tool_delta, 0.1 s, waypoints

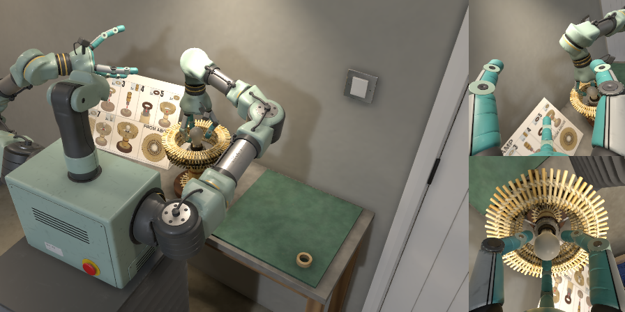R -92 802 1152, 0 100 0, -99 0 12, 53, tips 0 -34 147, 30 17 146, -30 18 147. L -291 571 1180, 90 7 43, 43 0 -90, 142, tips 0 82 147, 71 -41 147, -71 -41 147. Base. Camera 1034, 2 61 79, 100 -3 0

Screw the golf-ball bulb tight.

R499500501500500396500t500501500i500499500m500500500 L500500500500500500500 B500500500
